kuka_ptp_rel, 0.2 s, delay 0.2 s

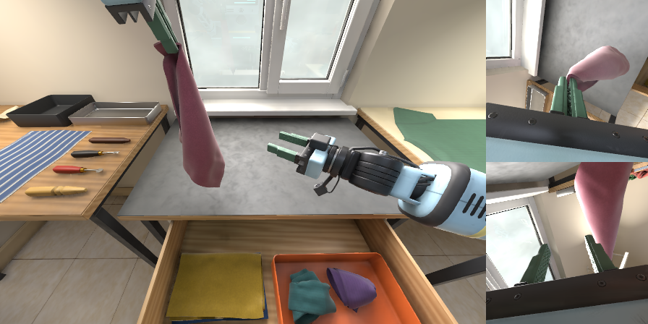R joints 104 57 -76 119 26 -8 52, 582 -92 364, 58 81 -6, -81 58 0, 55. L joints 169 29 -99 87 -79 83 -33, 597 129 571, 56 -8 -83, -83 0 -56, 3. Torso joints 259. Base. Head 0 43. Camera 241 0 612, 73 0 -68, 0 -100 0

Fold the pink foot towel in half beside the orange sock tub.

L: GRIP(0.0)
